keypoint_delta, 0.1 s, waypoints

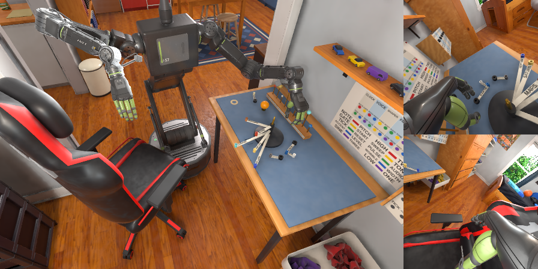R -304 615 711, 0 100 0, 39 0 -92, 96, tips 15 -12 123, 21 106 124, 4 106 125, -13 107 122, -28 104 102. L 443 761 793, -10 99 -6, -39 2 92, 38, tips 15 -21 124, 24 -73 126, 7 -73 125, -10 -41 64, -22 -39 58. Base. Camera 1604, 0 74 67, 100 1 0

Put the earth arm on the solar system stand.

R500500499500500500500501501t500500500 L539570456500501503514502499t500500500i500500500m500500500r500500502l500500502 B500500500
